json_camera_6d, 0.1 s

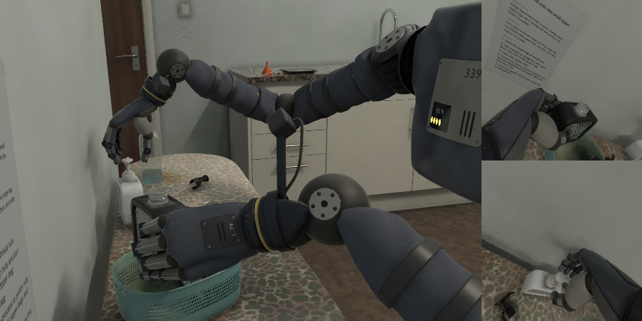R -243 -7 984, 1 95 30, -100 4 -8, 43, tips 14 19 124, 21 77 125, 4 77 125, -13 75 122, -28 77 110. L -93 92 562, -49 23 84, 85 -11 52, 34, tips 15 -21 124, 21 -70 126, 4 -70 125, -12 -70 121, -28 -88 110. Camera 1126, -3 -96 -27
{"right": {"position": [-0.243, -0.007, 0.984], "rotation": [0.088, 0.300, -0.950, -0.996, 0.041, -0.079], "gripper": 0.043, "thumb": [0.014, 0.019, 0.124], "index": [0.021, 0.077, 0.125], "middle": [0.004, 0.077, 0.125], "ring": [-0.013, 0.075, 0.122], "little": [-0.028, 0.077, 0.110]}, "left": {"position": [-0.093, 0.092, 0.562], "rotation": [-0.214, -0.966, 0.144, 0.847, -0.110, 0.520], "gripper": 0.034, "thumb": [0.015, -0.021, 0.124], "index": [0.021, -0.070, 0.126], "middle": [0.004, -0.070, 0.125], "ring": [-0.012, -0.070, 0.121], "little": [-0.028, -0.088, 0.110]}}

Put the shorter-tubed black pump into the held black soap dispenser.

{"right": {"position": [-0.211, -0.025, 0.971], "rotation": [-0.007, 0.407, -0.914, -1.000, -0.002, 0.007], "gripper": 0.041, "thumb": [0.015, 0.019, 0.124], "index": [0.021, 0.075, 0.125], "middle": [0.004, 0.075, 0.125], "ring": [-0.013, 0.075, 0.122], "little": [-0.027, 0.076, 0.109]}, "left": {"position": [-0.092, 0.092, 0.562], "rotation": [-0.214, -0.966, 0.144, 0.847, -0.110, 0.521], "gripper": 0.019, "thumb": [0.016, -0.055, 0.113], "index": [0.020, -0.051, 0.120], "middle": [0.004, -0.060, 0.122], "ring": [-0.012, -0.065, 0.120], "little": [-0.028, -0.089, 0.110]}}
